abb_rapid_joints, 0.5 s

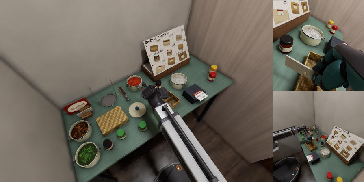R joints 21 98 47 -38 -83 91, 561 -315 124, 22 -9 -97, -31 -95 2, 0, tips 15 40 123, 24 54 121, 6 54 123, -8 29 68, -17 31 60. Torso joints 539. Base. Camera 262 128 847, 49 -40 -77, -72 -69 -11
MoveAbsJ [20.9,98.0,46.7,-37.6,-83.4,91.1], vmax, fine, tool0;
g_MoveTo 0.0;
Set_thumb [15.2,39.9,122.6];
Set_index [24.1,54.1,121.0];
Set_middle [6.1,53.8,123.3];
Set_ring [-8.2,29.3,68.2];
Set_little [-17.4,31.2,60.5];
Set_torso [538.7];
Set_base [0.0,0.0,0.0];

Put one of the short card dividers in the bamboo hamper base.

MoveAbsJ [20.9,98.1,46.0,-37.5,-83.4,91.1], vmax, fine, tool0;
Set_thumb [16.1,48.0,119.8];
Set_index [23.2,51.2,120.0];
Set_middle [6.3,50.1,121.6];
Set_ring [-8.3,29.3,66.6];
Set_little [-16.4,31.0,62.1];
Set_base [-25.4,3.9,0.0];
